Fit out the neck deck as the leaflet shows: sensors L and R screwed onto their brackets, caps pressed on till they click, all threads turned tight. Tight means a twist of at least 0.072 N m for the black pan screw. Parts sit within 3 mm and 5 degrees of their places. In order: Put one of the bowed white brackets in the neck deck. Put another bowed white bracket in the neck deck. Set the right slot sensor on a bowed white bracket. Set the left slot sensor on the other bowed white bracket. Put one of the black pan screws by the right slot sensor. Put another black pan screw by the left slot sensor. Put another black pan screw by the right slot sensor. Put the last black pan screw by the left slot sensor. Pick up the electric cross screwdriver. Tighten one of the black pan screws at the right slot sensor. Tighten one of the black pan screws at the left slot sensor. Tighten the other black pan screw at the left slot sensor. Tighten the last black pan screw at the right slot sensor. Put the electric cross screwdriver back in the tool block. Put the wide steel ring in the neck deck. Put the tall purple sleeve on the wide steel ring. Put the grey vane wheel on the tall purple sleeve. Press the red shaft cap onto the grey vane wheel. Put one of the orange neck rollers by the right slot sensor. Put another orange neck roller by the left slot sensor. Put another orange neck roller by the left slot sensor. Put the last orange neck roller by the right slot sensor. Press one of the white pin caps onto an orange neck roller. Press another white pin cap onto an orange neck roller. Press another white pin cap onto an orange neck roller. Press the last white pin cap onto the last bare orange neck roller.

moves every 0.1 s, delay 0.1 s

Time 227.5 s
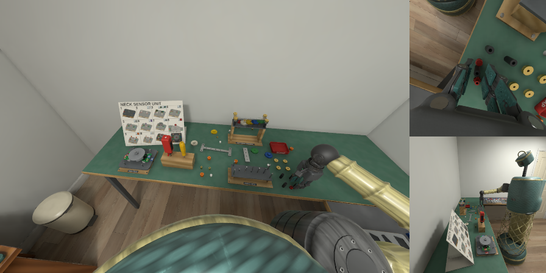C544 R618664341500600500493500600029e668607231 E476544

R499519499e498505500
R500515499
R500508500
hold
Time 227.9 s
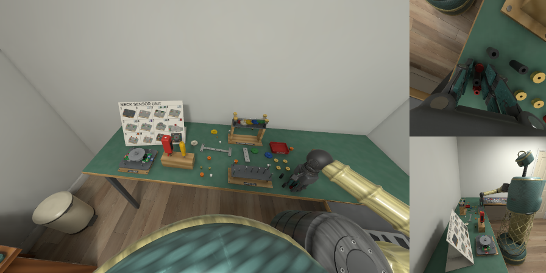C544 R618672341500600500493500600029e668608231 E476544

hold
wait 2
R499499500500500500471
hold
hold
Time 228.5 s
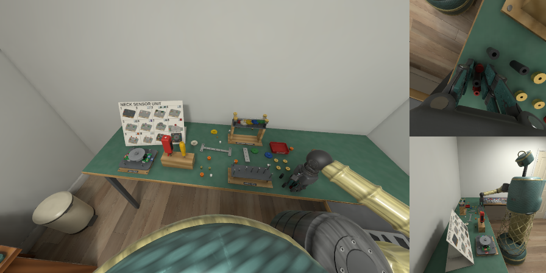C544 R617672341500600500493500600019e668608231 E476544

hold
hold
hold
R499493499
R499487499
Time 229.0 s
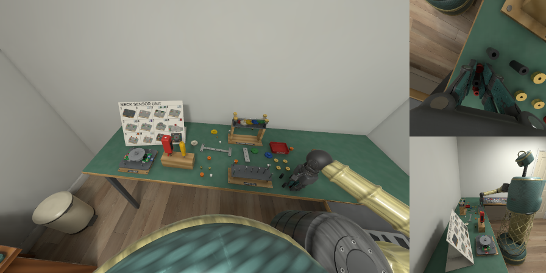C544 R617672341500600500493500600017e668608231 E476544

R499483499
R499483500e500500502
R499484501e500501502
R499483500499500500500e501499503
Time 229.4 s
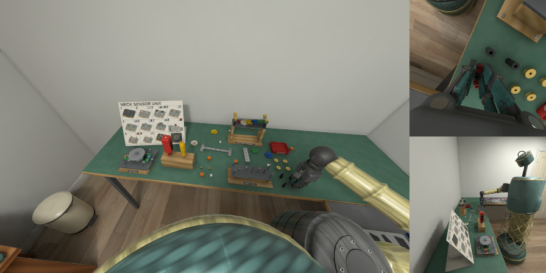C544 R617665341500600500493500600017e668607231 E476544

R497474501e503495505
R492465503500499500500e507482512
R478464509500496500500e512472527
R464470514499493500500
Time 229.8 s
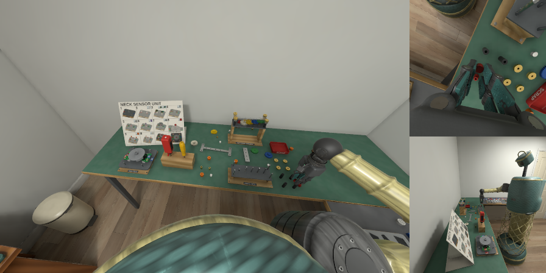C544 R615652342500600500492500600017e669604233 E476544

R454477519499491500500
R450483520500491500500
R448486519500491501500
R448487518500491501500
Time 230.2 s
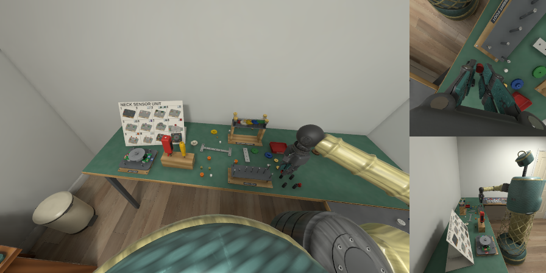C544 R595644349501600500479500598017e674596255 E476544

R447487518500491501500
R447488518500490501500
R447488517500490501500
R447488517500491501500
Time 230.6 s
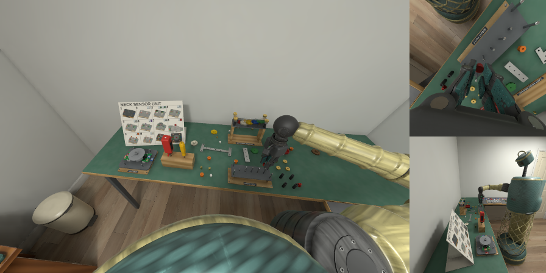C544 R573638356501600499466501594017e672589285 E476544

R447488517501491501500
R447488516500490501500
R447488515500490501500
R446488515500491500500
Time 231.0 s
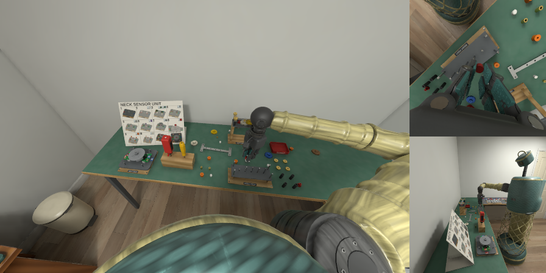C544 R550633363500600499453501588017e663577315 E476544

R446488515500491501500
R446488515500491501500
R447487514501491501500
R446487514501490501500
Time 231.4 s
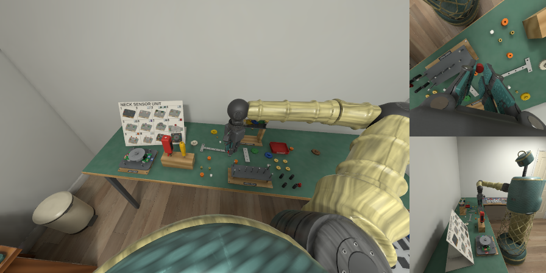C544 R527628369501600499441501581017e647564341 E476544

R446488513500490501500
R446488513500491501500
R446488512500491501500
R446488511501491501500e448483532
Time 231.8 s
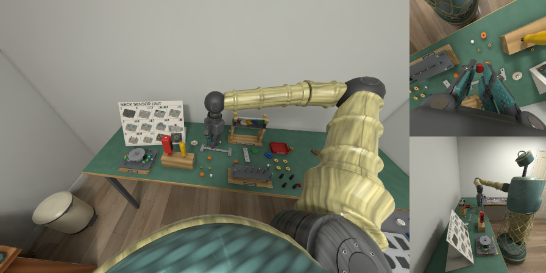C544 R504623374501600499430501572017e626552360 E476544

R446488511501490501500e447486529
R446488510500490501500e448484525
R446488510500491501500e447484522
R445488510501491501500e447489520
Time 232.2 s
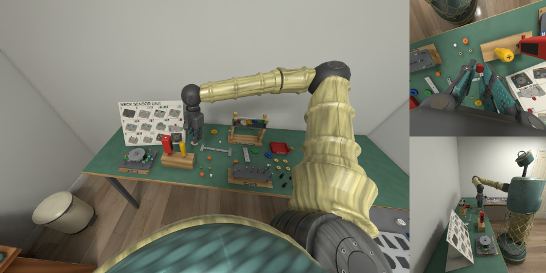C544 R481618378501600499421501561017e603544373 E476544

R445488509501490501500e447491518
R445490508500490501500e447491515
R445492508500491501500e447494513
R445496508501491500500e447499512
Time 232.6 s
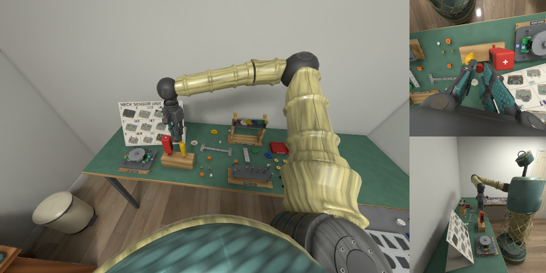C544 R458613382500600499413501549017e579539381 E476544

R445499508501490500500e446501510
R445504507500490501500e446504508
R447513506500491501500e449508506
R449520506501491501500e450512505
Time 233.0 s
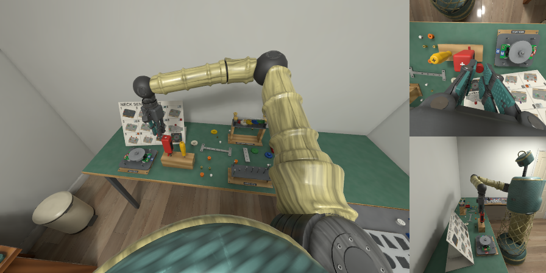C544 R434613384501600499407501536017e556539385 E476544

R450526505501491501500e450515503
R451527505501492501500e450516501
R452527504501492501500e453520500
R453526504501492501500e454520498
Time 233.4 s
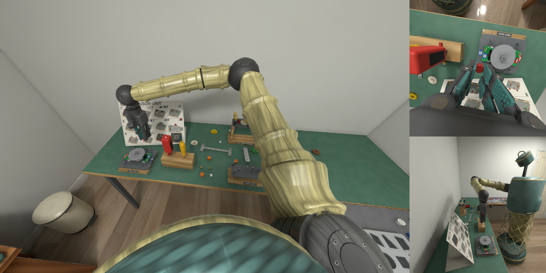C544 R413624386501600499403501524017e533545386 E476544

R458526503501493501500e458519496
R465526502501494501500e463517495
R474528502501495501500e473520497
R482531503500496501500
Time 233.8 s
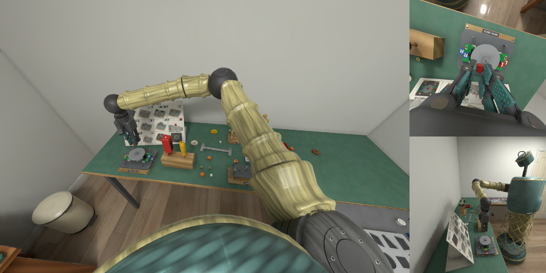C544 R395635387501600500401501514017e515553384 E476544

R490531503
R496526501
R500517500501500500500e497509500
R501509500e501508501
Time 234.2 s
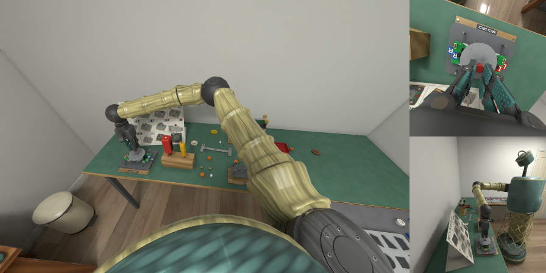C544 R391647387500600499401500512017e508560384 E476544

R501505501e502506501
R500502501e500501500
R500502499
hold
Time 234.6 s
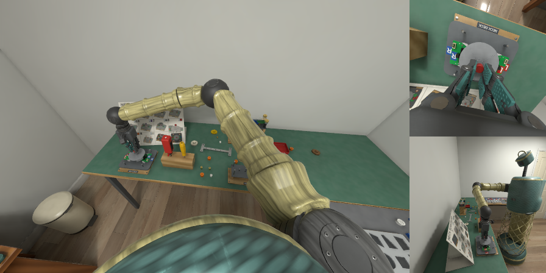C544 R391649387500600500401500511017e508563384 E476544

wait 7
R500500500
hold
hold
R500501500
R500502500
R500503500
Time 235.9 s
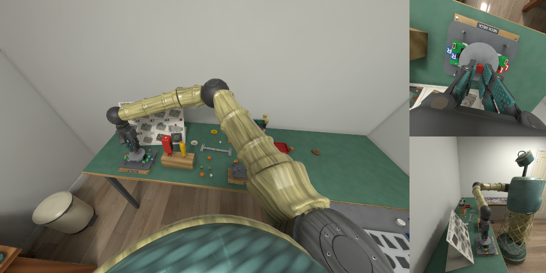C544 R391649387500600500401500511017e508562384 E476544

R500503500
R500503500
R500503500
R500504500
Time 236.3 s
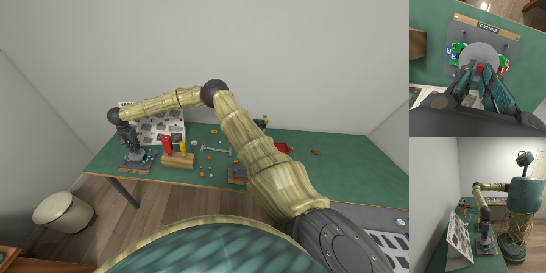C544 R391650388500600500401500511017e507563384 E476544

R500505500
R500505500
hold
hold
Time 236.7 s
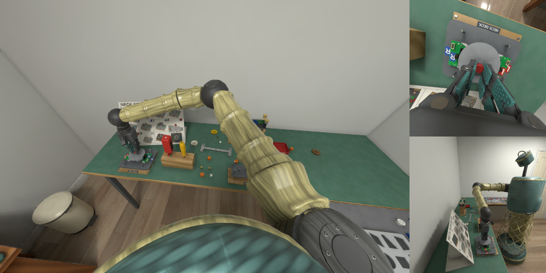C544 R391652388500600500401500511017e507563384 E476544

R500503500
R500507500
R500510500
R500513500
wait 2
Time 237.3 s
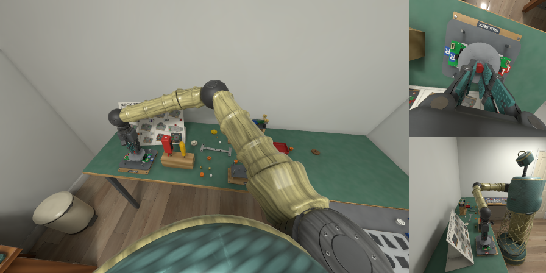C544 R391652388500600500401500511017e507564384 E476544

hold
R500506500e501504500
R500501500e502504501
R500499500e500500500
R500498500
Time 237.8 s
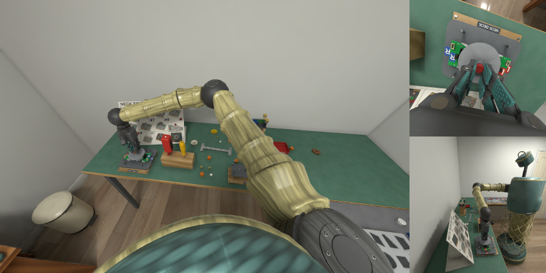C544 R391652387500600500401500511017e508564384 E476544

hold
hold
R500500500
hold
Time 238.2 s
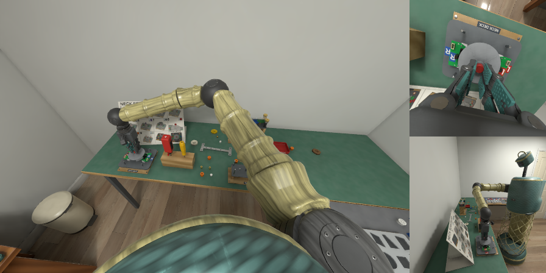C544 R391651387500600500401500511017e507563384 E476544

hold
hold
R500500500500500500516
R500499500
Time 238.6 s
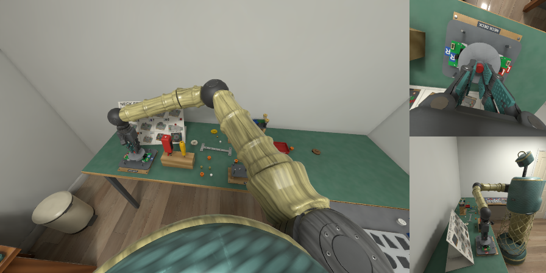C544 R391651387500600500401500511017e507563384 E476544

hold
R500499500
R500499500
R500493500
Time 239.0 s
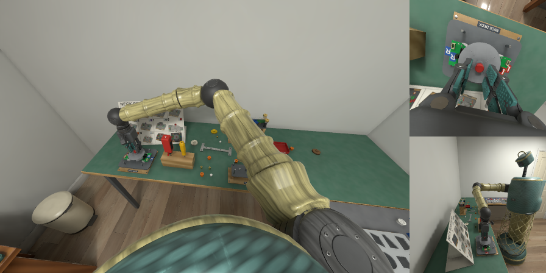C544 R391651388500600500401500511033e507563384 E476544

R500485500
R508475503e512488502
R518469507e523484504
R533477512e535487507
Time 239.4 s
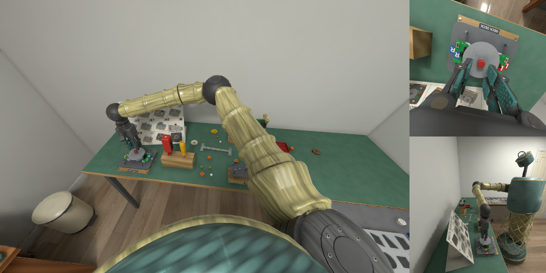C544 R394643389500600500401500511033e510559384 E476544

R544490514e544491508
R551501515e550496508
R552504514e551500507
R553504512e551501505
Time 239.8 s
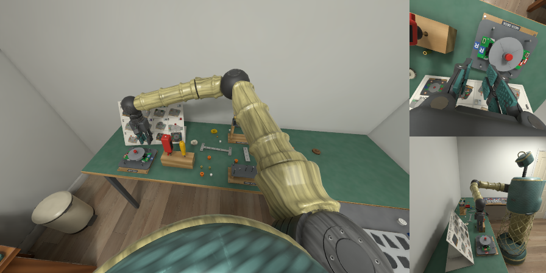C544 R412639394500600500401500511033e527555387 E476544

R553504509e552498502
R553504508e550499500
R553504506e550499498
R553505504e551500496
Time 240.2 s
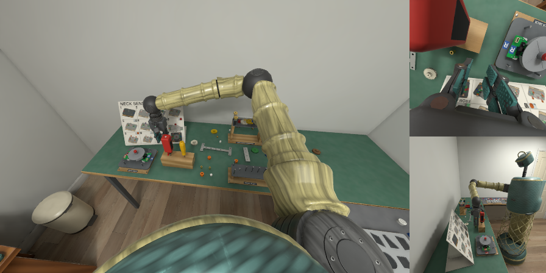C544 R435641399500600500401500511033e549555389 E476544

R554505502e551502494
R554506500e550503492
R553507498e552501489
R553507496499500500500e551503487
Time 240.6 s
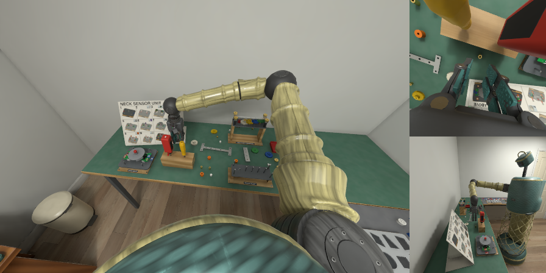C544 R458644400500600500401500511033e571555386 E476544

R553507494e550504485
R552507492e550505483
R551508491e549506481
R548508490e545506480
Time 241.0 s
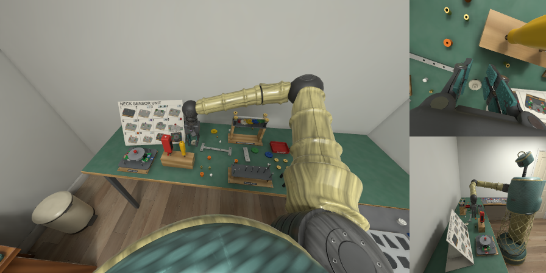C544 R481647397499600500401499511033e593557380 E476544

R543508489e538506481
R535511490e530506484
R527515492e524508487
R518522494e513511493
